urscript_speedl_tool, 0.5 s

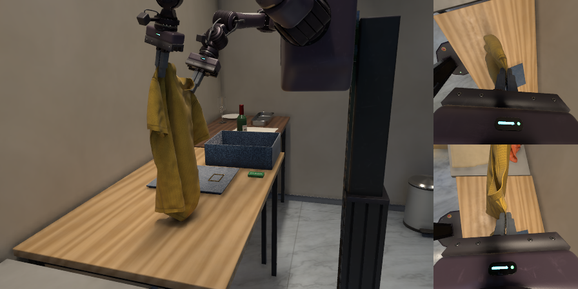R -90 118 1129, -44 79 -44, -88 -27 40, 2. L -166 52 972, -23 96 15, -75 -27 61, 3. Base. Camera 1333, -1 27 96, 100 4 0

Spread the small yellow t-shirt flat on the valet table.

speedl(in_tool([0.033, 0.069, -0.041, -0.02, -0.39, -0.14]), a=5) # right
rq_move(254) # right
speedl(in_tool([0.048, 0.008, 0.008, -0.08, 0.09, -0.40]), a=5) # left
rq_move(255) # left
set_base([0.000, 0.000, 0.000])
